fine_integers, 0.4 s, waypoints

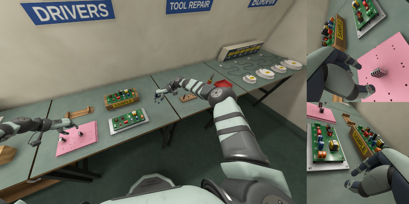R 599 -106 107, -32 30 -90, 48 87 12, 4, tips 13 27 104, 13 51 106, 6 37 62, -9 34 55. L 468 424 86, 1 0 -100, -58 81 -1, 24, tips 13 -14 105, 13 -65 106, 5 -36 62, -8 -34 55. Base. Camera 132 -10 651, 65 -10 -76, -14 -99 0
59881,-10607,10738,-6511,-26502,-3102,417,1320,2740,10441,1329,5147,10561,561,3688,6192,-869,3372,5494,46753,42408,8610,-9517,29808,-26,2370,1293,-1420,10470,1278,-6480,10596,490,-3620,6214,-829,-3382,5523,0,0,0

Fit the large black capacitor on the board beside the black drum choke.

59869,-10589,10739,-6510,-26501,-3104,425,1330,2718,10445,1325,5158,10564,557,3628,6159,-871,3371,5504,44405,50211,7131,-4108,31086,1,2360,1307,-1408,10469,1274,-6467,10594,485,-3638,6151,-829,-3363,5531,7,6,-1
